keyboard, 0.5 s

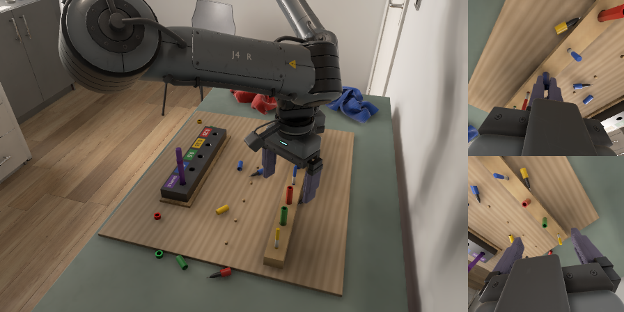R 103 470 555, 0 100 0, 68 0 -73, 94. L 162 547 758, 0 100 0, -98 0 -22, 12. Base. Camera 1426, -1 59 81, 100 1 0

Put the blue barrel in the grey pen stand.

R> d8 f6 w30 x37 L> a27 r51 s1 x12
